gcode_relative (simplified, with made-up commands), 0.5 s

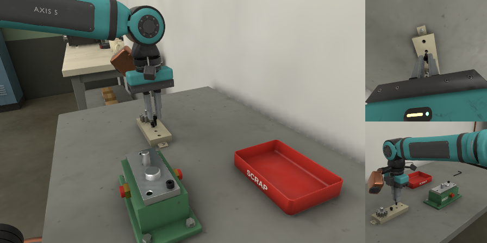R 531 -70 69, 0 0 -100, -98 18 0, 12. Camera 279 -635 323, 47 78 -42, 84 -54 -7

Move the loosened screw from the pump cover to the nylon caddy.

G91 G1 X-0.1 Y0.2 Z-20.8 A0.0 B0.0 C0.0 S0.0
